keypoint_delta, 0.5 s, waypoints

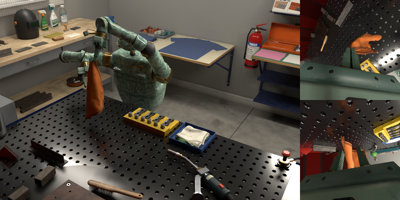R -381 850 1808, 25 64 -73, 93 5 37, 36. L -299 619 1649, -20 84 -51, 4 53 85, 3. Base. Camera 1026, 0 47 88, 100 -1 0

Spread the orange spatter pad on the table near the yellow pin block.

R581488485453489497460488469 L497504497525498489533503497 B500500500
